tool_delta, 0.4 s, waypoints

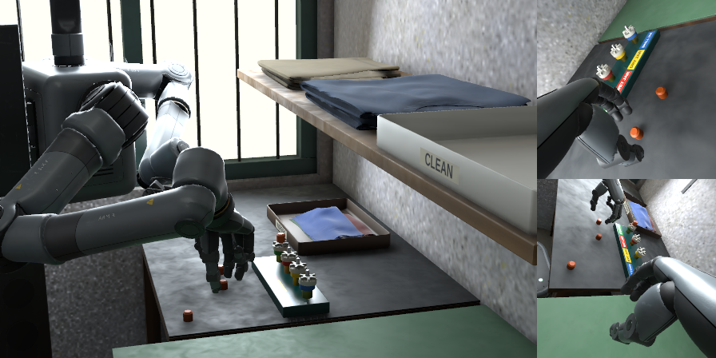R -78 498 1261, 1 100 -2, 40 2 92, 46, tips 16 16 124, 26 78 124, 6 78 124, -13 40 66. L -113 589 1621, -1 100 0, -94 -1 35, 48, tips 17 -14 123, 26 -79 124, 6 -79 125, -13 -40 66. Base. Camera 633, 0 26 97, 100 1 0

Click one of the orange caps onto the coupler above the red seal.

R500500500500500500501t500500500i500501500m500501500r500500500 L500499531501500499499t500500500i500499500m500500500r500500499 B500500500
